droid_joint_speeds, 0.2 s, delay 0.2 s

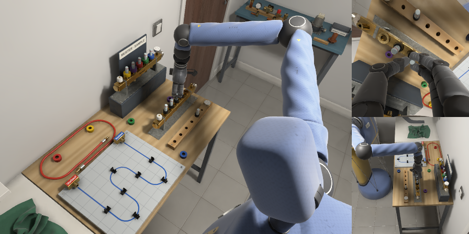R joints 117 51 -126 98 -74 14 0, 772 -446 165, -1 -1 -100, -68 73 0, 0, tips 0 -13 176, 15 8 177, -15 10 177. Torso joints 735. Camera 85 302 1118, 45 -49 -75, -67 -74 9

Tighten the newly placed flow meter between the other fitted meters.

[-0.14, 0.05, 0.22, -0.02, -0.14, -0.05, 1.73, 1.00, 0.000, 0.000, 0.000, 0.000, 0.000, 0.000, 0.000, 0.000, 0.000, 0.000]
